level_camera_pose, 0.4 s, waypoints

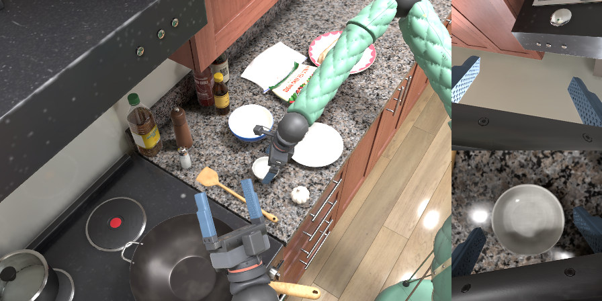R 39 1166 840, -35 94 6, 15 0 99, 109. L -56 664 424, -21 -58 79, -63 -54 -56, 110. Camera 1212, -7 79 61, 100 8 0
R510792460465594506515500599109 L486666356479442579437446444110

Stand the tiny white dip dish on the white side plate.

R508797460465593506515500599109
